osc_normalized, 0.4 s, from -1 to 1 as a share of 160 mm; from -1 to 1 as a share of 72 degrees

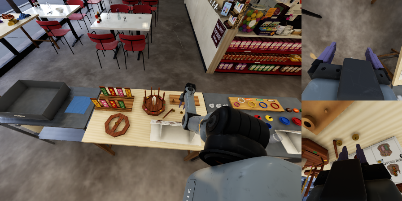R 153 -680 85, 2 30 -96, -100 6 0, 29. L 277 169 229, 18 0 -98, 0 -100 0, 94. Base. Head -66 55. Camera 190 -66 960, 24 -52 -82, -91 -41 0

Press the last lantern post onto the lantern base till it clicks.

[0.392, 0.213, -0.107, 0.055, -0.014, -0.211, 0.39, 0.000, 0.000, 0.000, 0.000, 0.000, 0.000, -1.00, 0.000, 0.000, 0.000, 0.000, 0.000]
